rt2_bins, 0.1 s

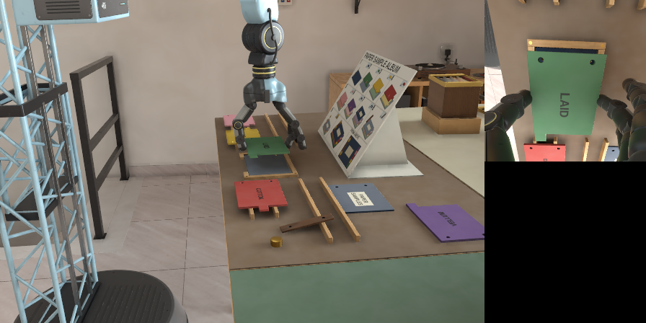R 584 -113 65, 1 -1 -100, 100 6 1, 100, tips 0 -64 176, 30 95 176, 0 60 178, -30 94 176. Camera 526 -1330 448, -1 94 -34, 100 -1 -3

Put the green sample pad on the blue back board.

0 128 128 127 128 128 128 113 128 128 128 128 128 128 128 128 128 128 128 128
